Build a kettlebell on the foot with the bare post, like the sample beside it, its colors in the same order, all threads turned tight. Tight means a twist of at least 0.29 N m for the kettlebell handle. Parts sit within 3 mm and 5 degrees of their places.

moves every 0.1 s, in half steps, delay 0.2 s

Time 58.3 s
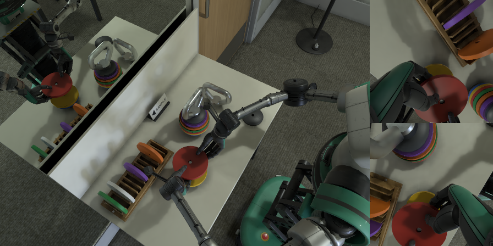C561 R503773369432555451534583545011t515536623i519563625m504561625r487559622l473558609e599743420 L485772351539548579536413534019t515469624i521435625m504437625r488437621l473435609e528710255

hold
R504500501t498511496i501489497m500495498r500498499 L502498500t500503500i500506498m500498500r500497500l500497500
R506504501t501500500i500499500m500499500r500499500 L502502498i500505498m500497500
R506510501t500499500i500501500m500501500r500501500l500501500 L502506498
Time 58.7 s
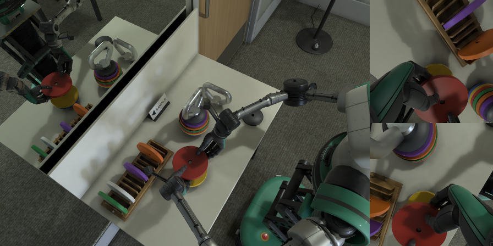C561 R503773369432555451534583545011t515536623i520563625m504561625r487560622l473558609e599743420 L485772351539548579536413534020t515470624i521435625m504437625r488436621l473434609e528710255

R504510499t500498500i499501499m500501499r500501499l500502500 L499510496i499506498
R504510501t499498500i500500499m500501499r500502499l500503500 L496510491
R504510501 L493510485
R505508503i500497499 L490508480i500507498
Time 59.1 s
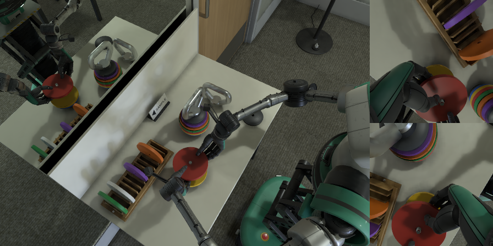C561 R503777369433555451534582545018t515534623i519569626m503565626r487564622l473560609e600745419 L485775350539548579537413534025t515472624i521432625m504434625r488434621l473432609e528711255

R504506501t500499500i500496499 L487508476
R505506503i500495499m501497498r501498499 L482506471m500501500
R505510503i500494499r501497499 L479502467498500502500
R505526503i500493499m501496498 L473486464495498507500m500502499e504488491
